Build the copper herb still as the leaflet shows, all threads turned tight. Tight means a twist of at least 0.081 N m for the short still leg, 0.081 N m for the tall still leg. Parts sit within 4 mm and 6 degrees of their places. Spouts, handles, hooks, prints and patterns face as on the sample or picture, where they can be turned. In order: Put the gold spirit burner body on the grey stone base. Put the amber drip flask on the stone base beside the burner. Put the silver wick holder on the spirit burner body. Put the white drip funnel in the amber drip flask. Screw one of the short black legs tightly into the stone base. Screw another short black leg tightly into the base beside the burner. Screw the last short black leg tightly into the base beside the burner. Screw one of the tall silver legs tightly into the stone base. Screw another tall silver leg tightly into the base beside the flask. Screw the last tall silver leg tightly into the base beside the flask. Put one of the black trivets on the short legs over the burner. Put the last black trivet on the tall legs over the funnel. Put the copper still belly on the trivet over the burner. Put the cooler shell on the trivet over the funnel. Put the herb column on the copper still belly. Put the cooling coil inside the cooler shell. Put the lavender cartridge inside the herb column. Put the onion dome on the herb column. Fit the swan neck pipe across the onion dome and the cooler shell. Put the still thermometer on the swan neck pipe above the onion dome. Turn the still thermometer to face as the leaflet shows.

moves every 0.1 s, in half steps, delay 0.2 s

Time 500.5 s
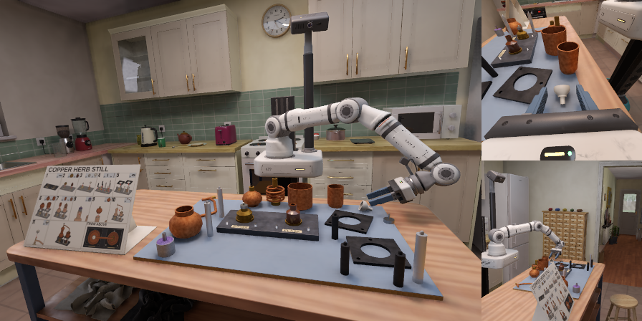C511 R610586457416543532535500594057e610507496

R488480506477500439500
R487476505472502432500
R488478504475502436500
R493492503483500454500
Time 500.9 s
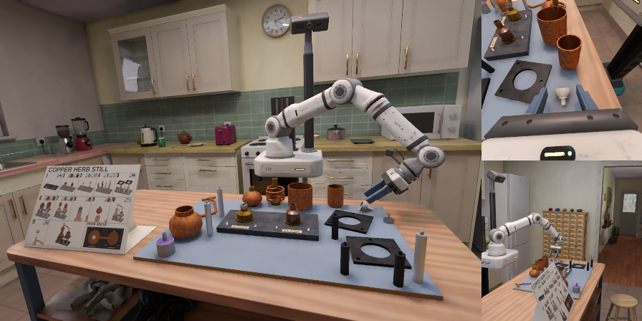C511 R607584457432569525535500594057e603484499

R500510500492500477500
R501514498
R500506500500500497500
hold
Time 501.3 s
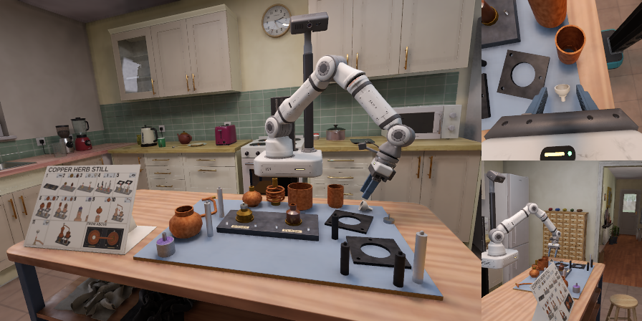C511 R605582458459590515536500593057e592465505

hold
hold
R497518500
R493534503
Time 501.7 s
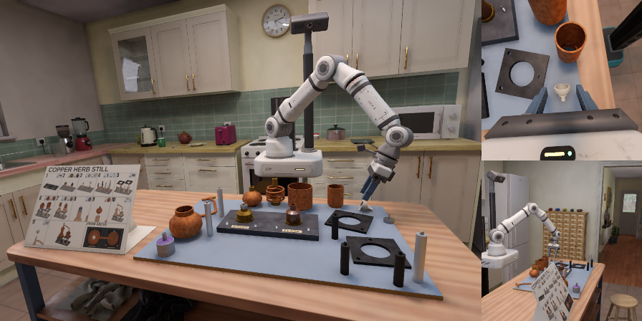C511 R605583458460591515536500593057e592465505

R492542504
R492538504
R493528503
R496518502
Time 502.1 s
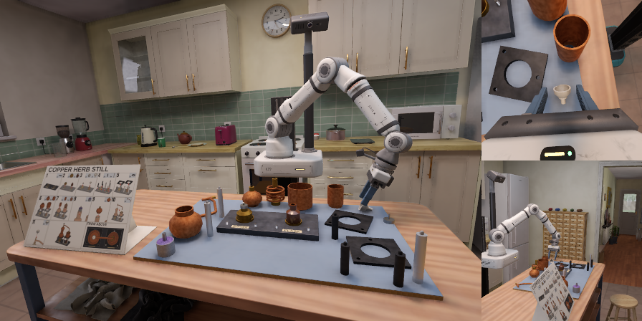C511 R605588458460590515536500593057e593468503

R497508500
hold
hold
hold
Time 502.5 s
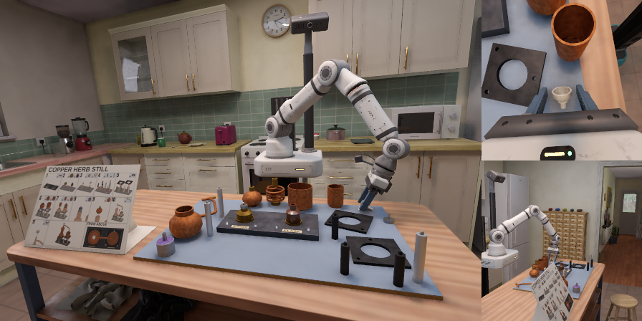C511 R604593459460591515536500593057e593470501

R500500500500500500478
hold
hold
hold
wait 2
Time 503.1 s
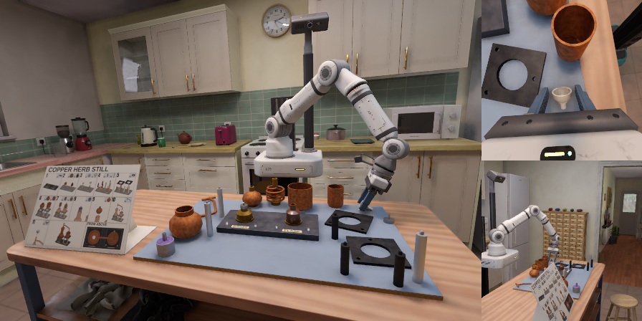C511 R603593459460591515536500593047e593470501

R500500500500500500496
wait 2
R498478499499500502505
R492456497499498504500
R468438490500492514500
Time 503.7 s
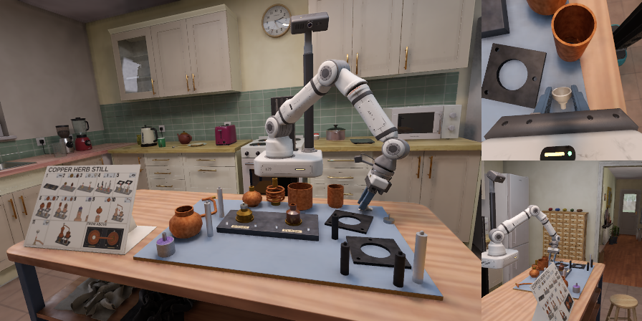C511 R603593459460590515536500593037e593470501

R436434479499486529500
R402436465500480544500
R379444456502476556500
R368448451504476564500
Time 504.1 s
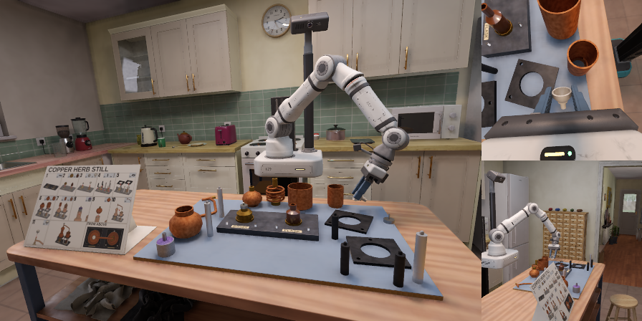C511 R595580456448584511529505596037e591465504

R366448450505476565500
R368446451507478566500
R368444451508480565500
R371444451510484566500
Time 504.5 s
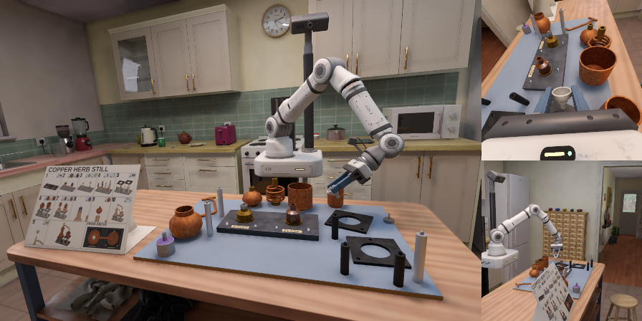C511 R568569446416555502509510599037e588468500

R379448454510486566500
R400474461510490556500
R426502473507492542500
R460524484504496525500
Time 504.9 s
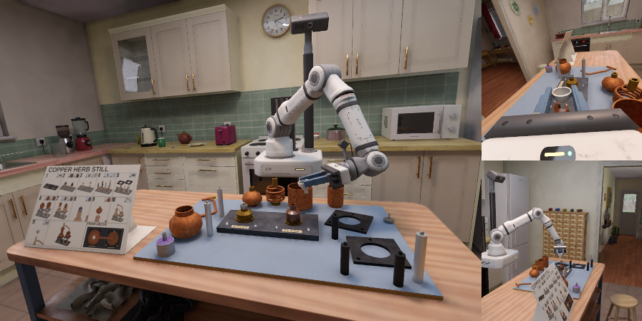C511 R543558436401513495495504600037e581475492

R483532493
R497526498
R499516502
hold
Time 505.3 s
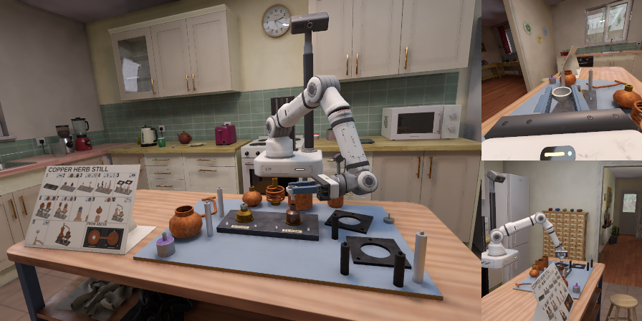C511 R535563433400498493493500600037e577485485

hold
hold
R500500500502500501500
hold
hold
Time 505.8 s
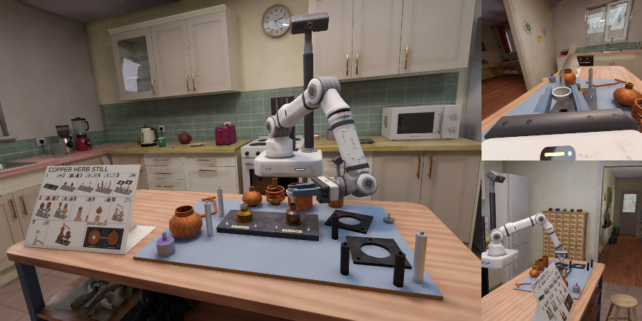C511 R535564433400499493493500600037e577487484

hold
R502504501
R502508501
R502510501
R500510500
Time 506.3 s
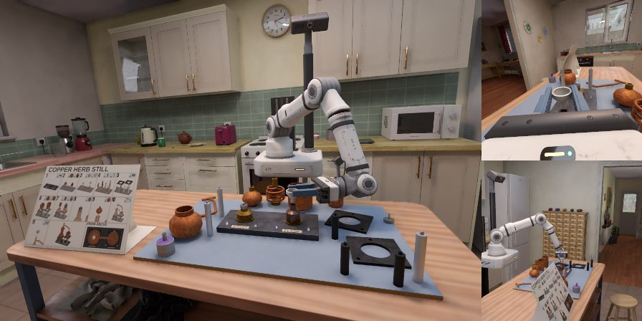C511 R535564433400498493493500600037e577487484

R500510500
R500508500
R500506500
hold
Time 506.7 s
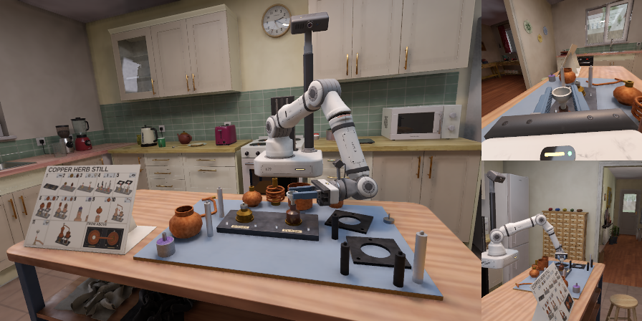C511 R536567433400498493493500600037e578489484

hold
hold
R500502500
R500506500
R500508500
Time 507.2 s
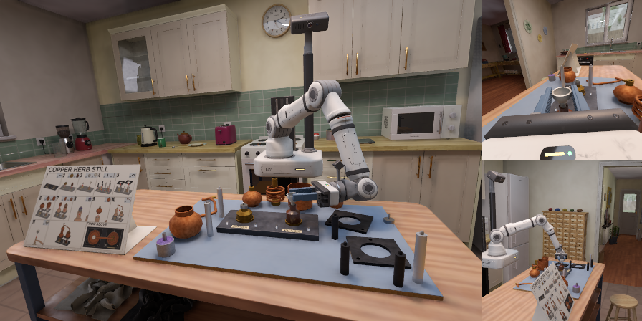C511 R536567433400498493493500600037e578490483

R499508502
R499508502
R500508500
R500508500
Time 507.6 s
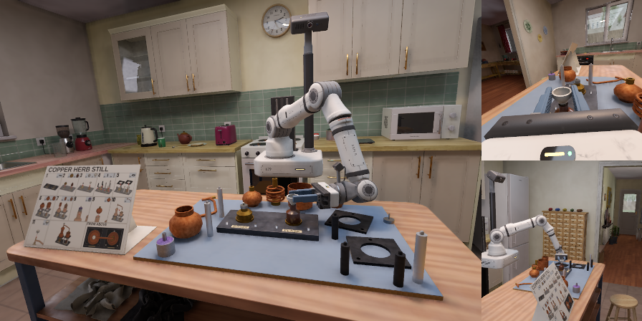C511 R536569433400498493493500600037e578491483

hold
R502502501
hold
R500500500
hold
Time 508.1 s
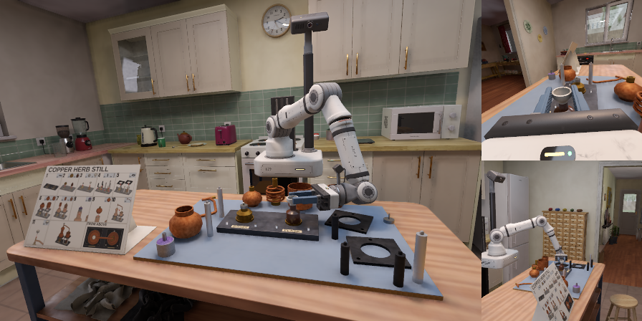C511 R536570433400498493493500600037e578492483

hold
R500500500500500500514
hold
hold
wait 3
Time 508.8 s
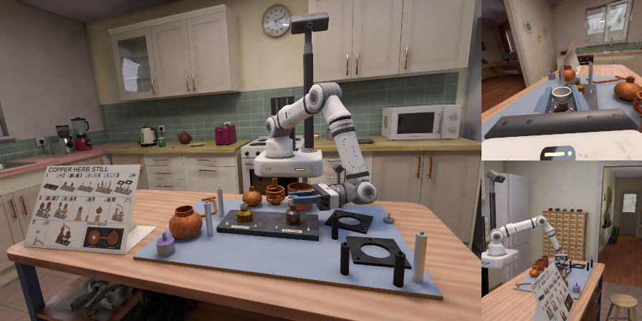C511 R536570433400498493493500600040e578492483

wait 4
R510492502
R528482502
R539476503
R542476503
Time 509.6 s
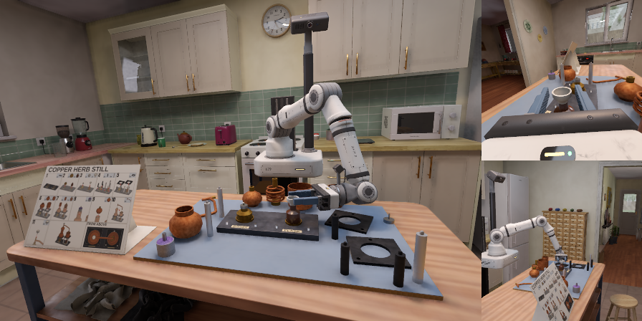C511 R536570433400498493493500600051e578492483

R530482502
hold
R502496501
hold
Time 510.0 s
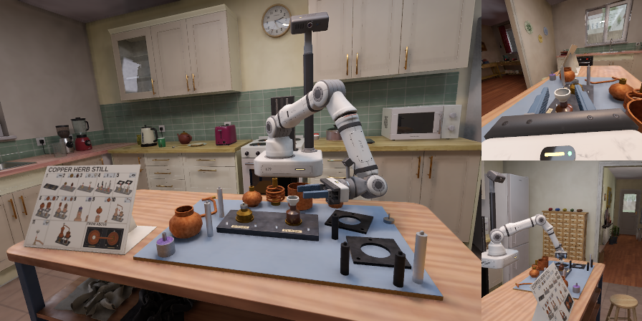C511 R544565434400498493493500600051e583489485

hold
hold
R505502493506500487485
R506504487516498474500
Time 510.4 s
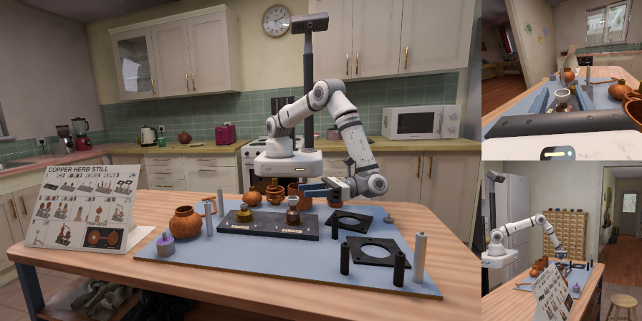C511 R544565434400498493493500600051e583489485

R514502480527496458500
R517504475535494444500
R525504468540488433500
R526506467542484427500
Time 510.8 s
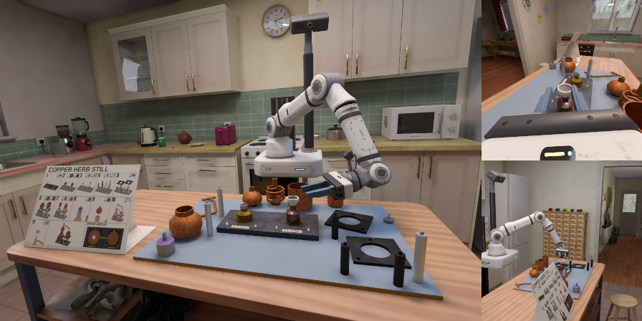C511 R546566431402520492490488599036e582483488

R531504466540478426500
R533504467539472424500
R536502467533466425500
R536498467529464425500
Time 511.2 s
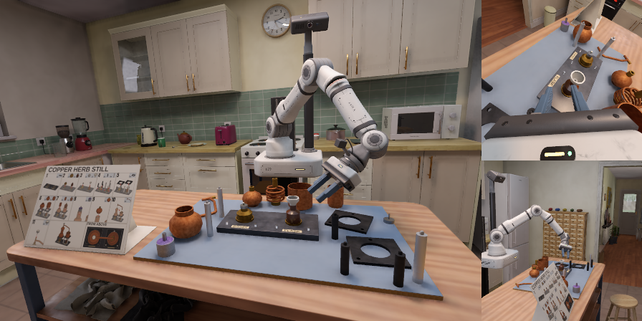C511 R552567424426567495467470589036e574469493

R537496468524462424500
R537496468519462425500
R531510473512466438500
R523526482508474454500
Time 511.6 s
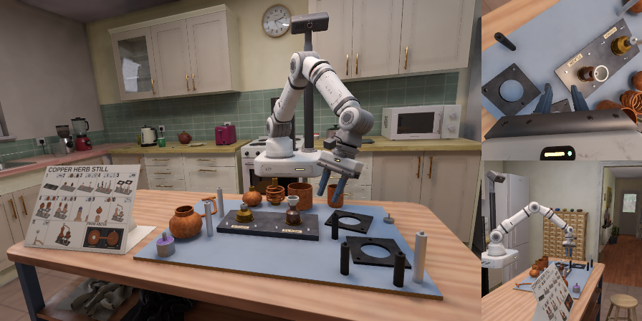C511 R559567417471596498432481571036e563462496

R514536490504486473500
R505532496501494488500
R502520501
hold
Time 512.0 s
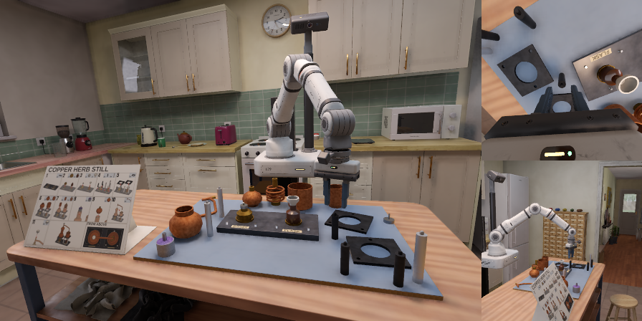C511 R564572414499600500419499559036e556464493

hold
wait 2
R499520502
R499540502
R499556502
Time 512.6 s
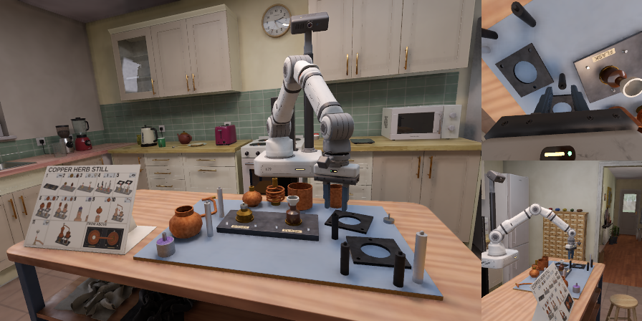C511 R564573414499600500419500559036e556465492

R500552500
R500538503
R500522500
hold
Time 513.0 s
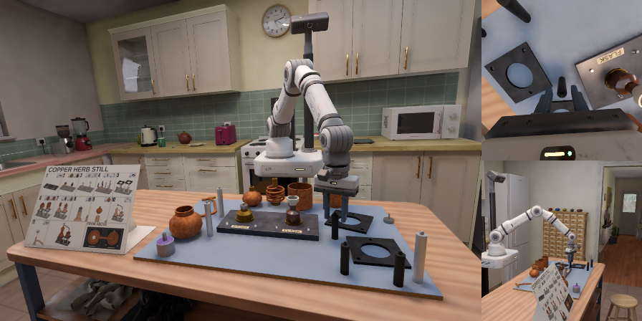C511 R564583414499600500419499559036e556470489

hold
hold
R500500503
hold
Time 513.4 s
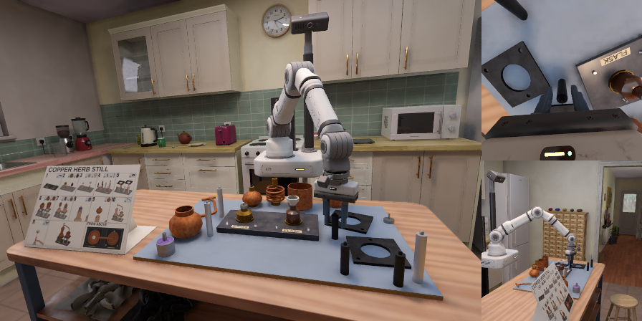C511 R564586414499600500419499559036e556472488

hold
R500498500500500500477
hold
hold
R500500500
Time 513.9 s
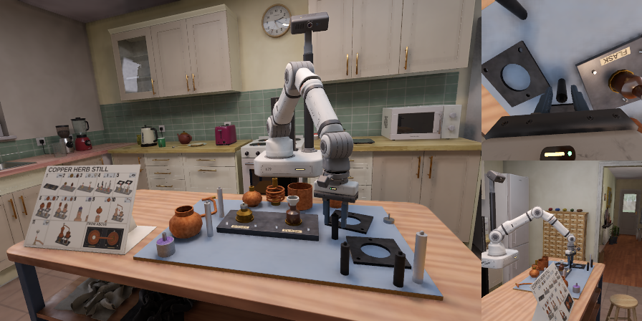C511 R564586414499600500419499559036e556471488

hold
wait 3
R500480500500500500492
R497456500
R485432504
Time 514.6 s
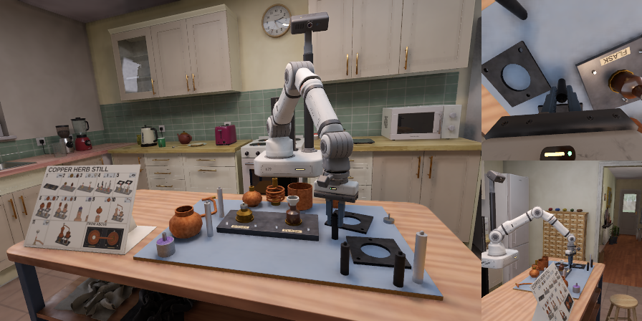C511 R564586414499600500419499559018e556471488

R471422509500498500500
R450428516500496500500
R429444521500494500500
R403468530500492500500
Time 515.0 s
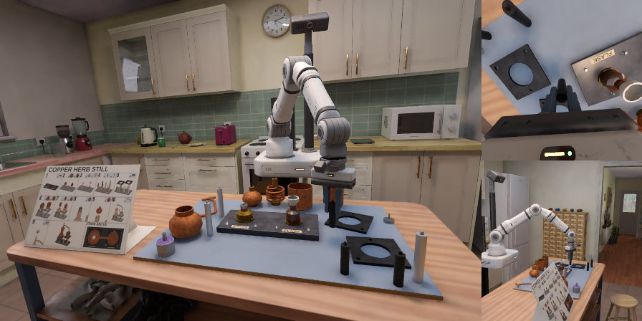C511 R561574415499600500419500558018e554465492

R385486534502490501500
R376496537502490501500
R374500536500490500500
R373502538500490500500
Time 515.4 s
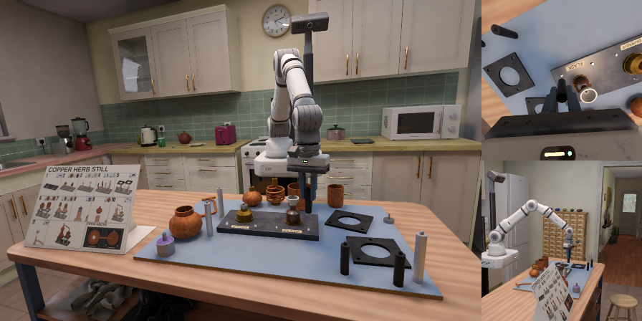C511 R542566420500600500416500554018e545457498

R376504537500490500500
R398520531500492500500
R426536521
R460544511500498503500
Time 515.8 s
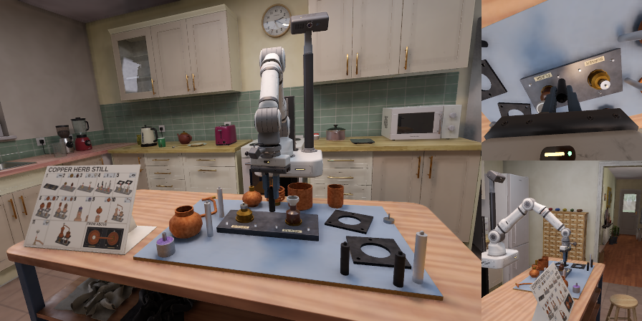C511 R517567428500600500412500547018e532455502

R484540506500498503500
R498526503
R500514500
hold
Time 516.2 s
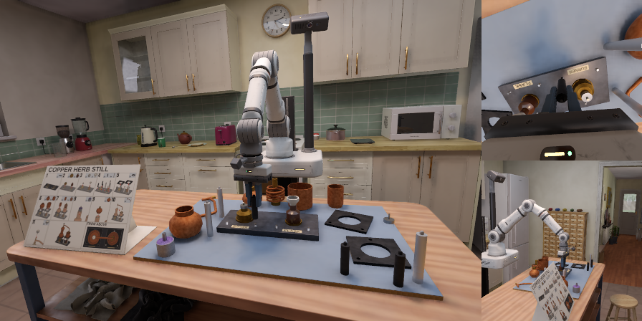C511 R506575431500600500411499545018e526458500

hold
hold
hold
hold
R500504503
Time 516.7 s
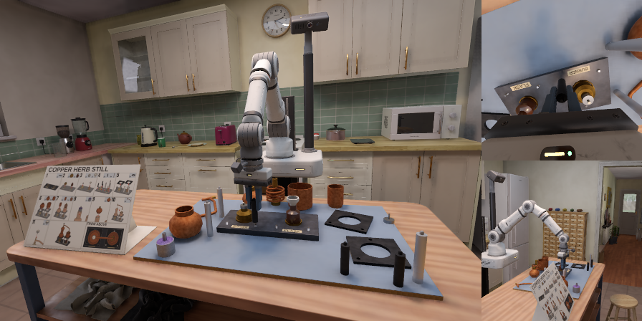C511 R506577431499600500411499545018e526459500

R500508503
R500510503
R500508500
R500508500
R500508500
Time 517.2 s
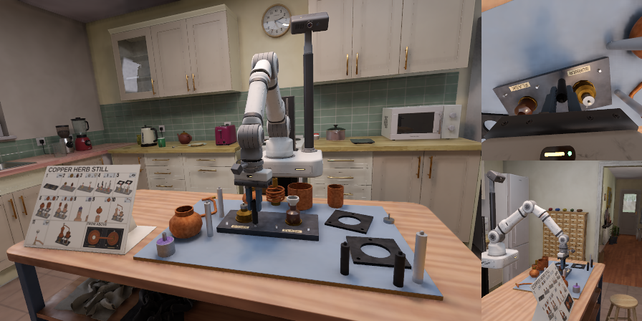C511 R506578431499600500411499545018e526460499

R502508501
R502508501
hold
hold
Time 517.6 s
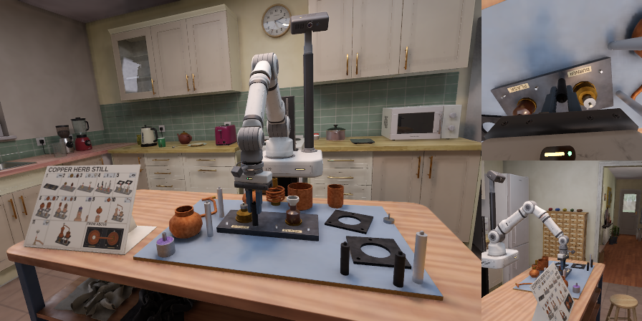C511 R506580431499600500411499545018e526461498

R502504501
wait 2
R502504501500546500500
R502504501500594500500
R502504501500618500500
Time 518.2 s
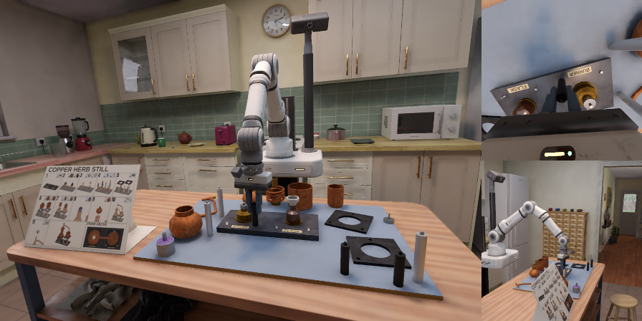C511 R506580431499600500411499545018e526461498

R500504503500620500500
R500504503500620500500
R500504503500620500500
R500504503500620500500
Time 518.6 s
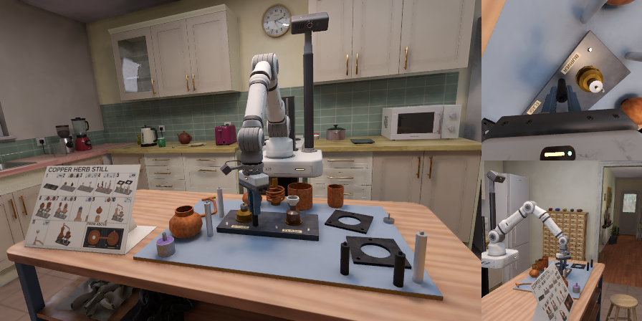C511 R506580431499600500463500593018e526461498

R500504503500622500500
R500504503500622500500
R500504503500620500500
R500504503500620500500
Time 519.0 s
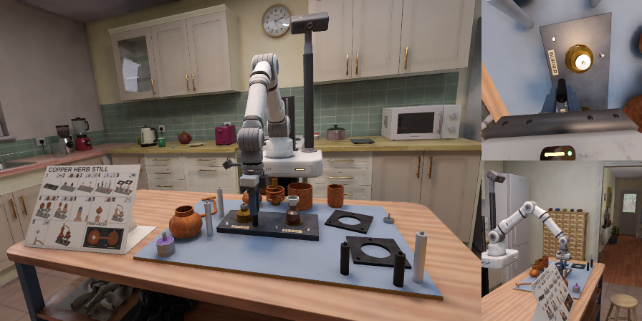C511 R506580431499600500545500589018e526461498

R502504504500620500500
R502502504500622500500
R502502504500622500500
R502502504500620500500
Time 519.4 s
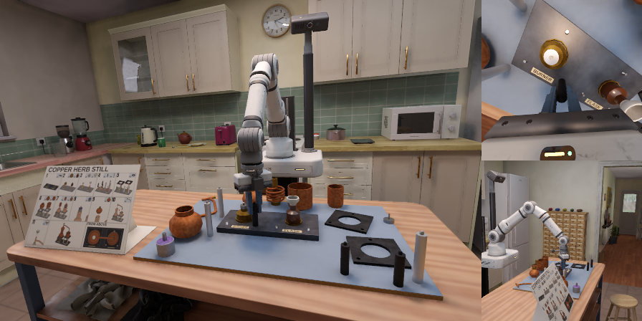C511 R506580431500600501597500526018e526461498

R502502504500620500500
R502502504500620500500
R502502504500620500500
R502502504500620500500
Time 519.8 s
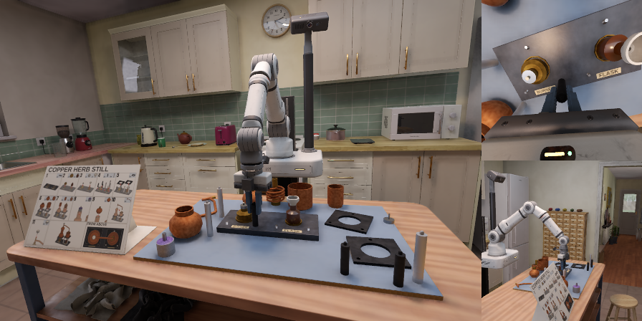C511 R506580431500600501583501444018e526461498

R502502504500622500500
R503502502500622500500
R503502502500620500500
R503502502500620500500
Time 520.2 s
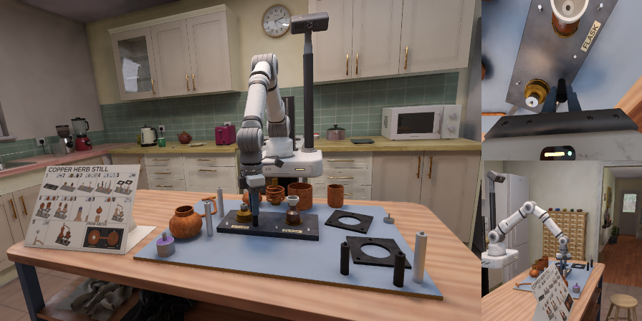C511 R506580431500600500514500401018e525461498

R503502502500620500500
R503502502500620500500
R503502502500622500500
R503502502500622500500
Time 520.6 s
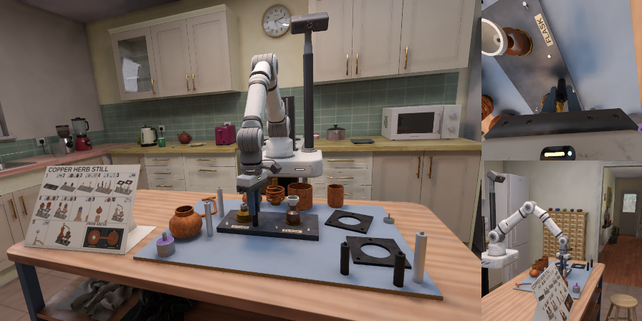C511 R506580431500600500435500424018e525461498

R502502501500612500500
R502502501500572500500
R502502501500530500500
hold
